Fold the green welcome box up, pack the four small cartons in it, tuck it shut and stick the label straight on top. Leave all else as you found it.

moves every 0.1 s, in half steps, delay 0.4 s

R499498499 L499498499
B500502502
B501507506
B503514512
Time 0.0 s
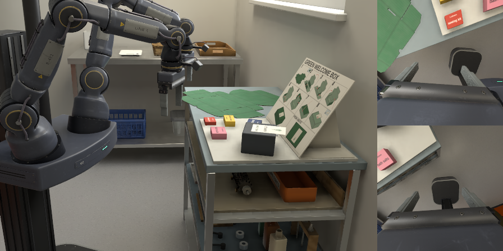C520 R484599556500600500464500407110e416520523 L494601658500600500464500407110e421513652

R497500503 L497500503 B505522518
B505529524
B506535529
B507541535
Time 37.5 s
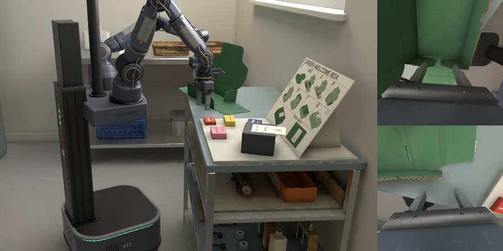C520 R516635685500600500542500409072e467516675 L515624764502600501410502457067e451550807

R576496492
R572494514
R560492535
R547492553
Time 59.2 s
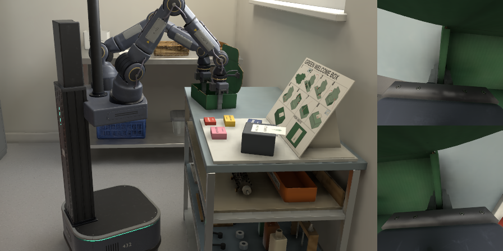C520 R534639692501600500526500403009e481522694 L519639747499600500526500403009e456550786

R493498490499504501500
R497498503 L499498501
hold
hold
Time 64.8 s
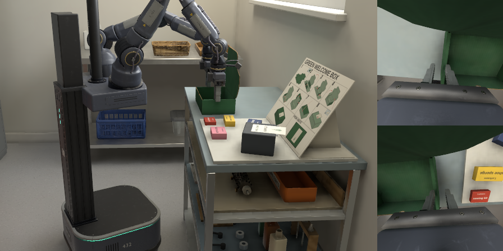C520 R530623672501600501510501400026e481505685 L524623735501600499510499400026e461541776

R496532499497500503540
R496510499496500502540 L494510503
R497472500496500502540 L492474503
R501440487496488502540 L488442530
R508420469496472502540 L485422568
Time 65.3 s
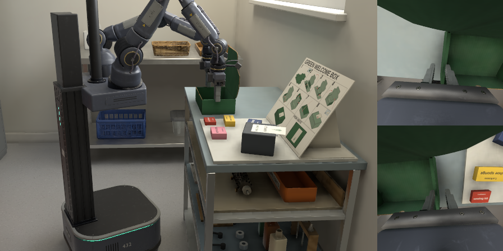C520 R530623672501600502510502400026e481506684 L524623735501600498510498400026e461542776

R523426444496454502531 L481432601
R543442417497440503500 L486448611
R560460397500436506500 L490458601
R568476391500434506500 L489466584
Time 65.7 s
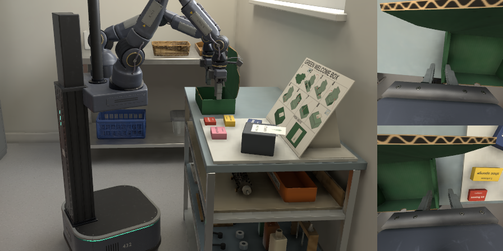C520 R531618671500600501513501401048e477503683 L524618737500600500510500400026e459538778

R572494392500434503500 L491478553e487492537
R575510395503432500500 L495490523e498502517
R573530403503432497500
R563548419504436493500 L497500500
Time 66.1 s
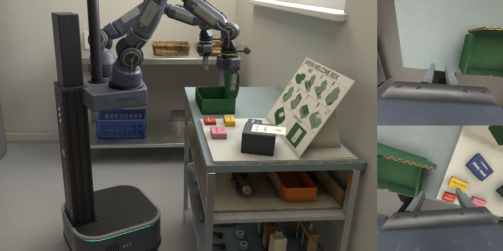C520 R540604654497600499552500415079e478505677 L521605760500600500510500400026e452528793

R543554449504452493500
R519556477500474494500
R504540498498490496500
R499514504
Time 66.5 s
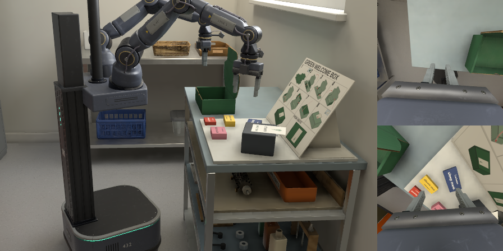C520 R557607631496600499587503451079e493521666 L520603767500600500510500400026e450526797

hold
hold
R503536506500504500500
R507572510500506500500
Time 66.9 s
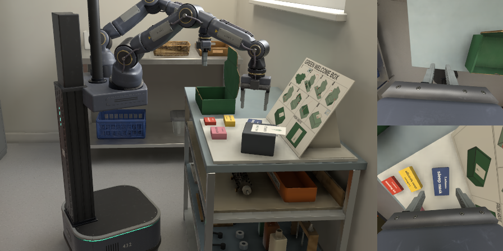C520 R563618624499600500596501473079e499532660 L520603767500600500510500400026e450526797

R504582507e526546502
R500572503e521542501
R497540500e513526498
hold
